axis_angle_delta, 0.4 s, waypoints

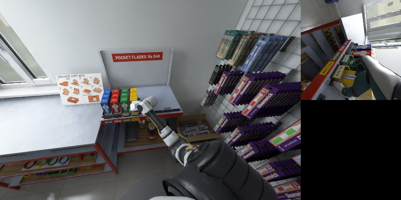R 566 -335 88, 52 -34 -78, 54 84 -1, 47, tips 15 5 125, 15 89 125, 6 43 74, -10 41 66, -21 39 59. Base. Head -40 40. Camera 59 -58 674, 58 -49 -65, -64 -77 0

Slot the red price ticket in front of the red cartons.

position: -3.6 -10.2 -1.7; rotation: 0.73 0.57 0.37 1.5; gripper: 4.7; thumb: 0.0 0.0 0.0; index: 0.0 0.0 0.0; middle: 0.0 0.0 0.0; ring: 0.0 0.0 0.0; little: 0.0 0.0 0.0
base: 0.0 0.0 0.0
head: 0.1 0.0
